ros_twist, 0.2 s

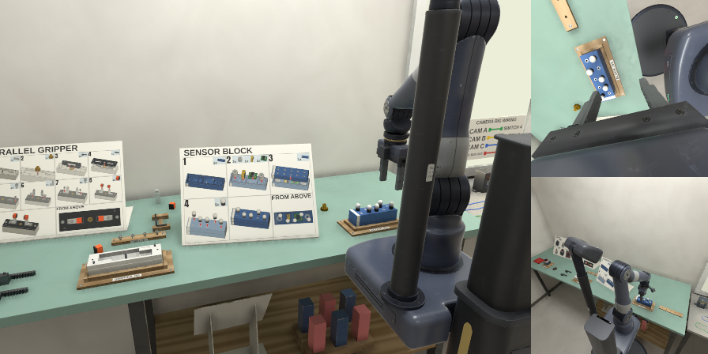R 312 -52 178, 0 0 -100, -100 -2 0, 70. Base. Camera -606 602 586, 90 -26 -35, -27 -96 -1

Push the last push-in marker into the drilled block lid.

twist: {linear: {x: -0.026, y: 0.025, z: 0.024}, angular: {x: 0.00, y: 0.00, z: 0.00}}
gripper: {position: 0.070}
cmd_vel: {linear: {x: 0.000, y: 0.000}, angular: {z: 0.00}}
